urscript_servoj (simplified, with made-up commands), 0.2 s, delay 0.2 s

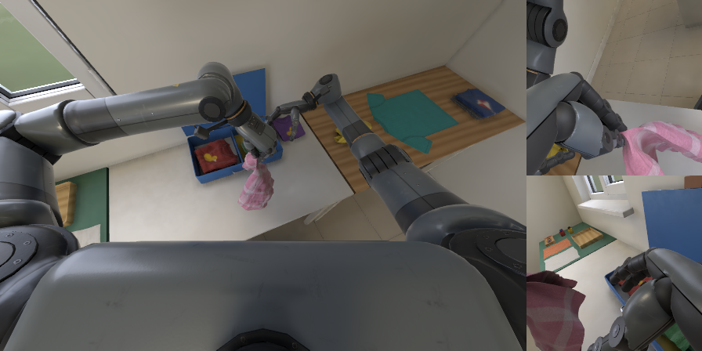R joints 46 21 -24 38 -83 97 140, 538 -58 286, -74 34 -58, 42 91 0, 80, tips 17 -2 124, 28 95 125, 6 95 125, -17 95 121. L joints 58 59 -58 132 94 -65 -34, 395 11 349, 9 4 -99, 37 93 7, 0, tips 15 -41 124, 24 -52 125, 6 -46 124, -13 -47 121. Torso joints 825. Base. Head 0 63. Camera 114 0 780, 45 0 -89, 0 -100 0
right: servoj([0.8059, 0.3714, -0.4138, 0.6621, -1.4511, 1.6994, 2.4411])
right: rq_move(42)
right: set_thumb([0.017, -0.002, 0.124])
right: set_index([0.028, 0.095, 0.125])
right: set_middle([0.006, 0.095, 0.125])
right: set_ring([-0.017, 0.095, 0.121])
left: servoj([1.0046, 1.0265, -1.0170, 2.2980, 1.6457, -1.1283, -0.6018])
left: rq_move(255)
left: set_thumb([0.015, -0.041, 0.124])
left: set_index([0.024, -0.052, 0.125])
left: set_middle([0.006, -0.046, 0.124])
left: set_ring([-0.013, -0.047, 0.121])
set_torso([0.825])
set_base([0.000, 0.000, 0.0000])
set_head([-0.0017, 1.0989])

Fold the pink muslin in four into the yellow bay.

right: servoj([0.8684, 0.3262, -0.4640, 0.6341, -1.4705, 1.7418, 2.3836])
right: rq_move(43)
right: set_middle([0.006, 0.094, 0.125])
right: set_ring([-0.017, 0.094, 0.121])
left: set_thumb([0.021, -0.071, 0.109])
left: set_index([0.022, -0.030, 0.115])
left: set_middle([0.006, -0.038, 0.119])
left: set_ring([-0.013, -0.048, 0.121])
set_base([0.000, 0.000, 0.0001])
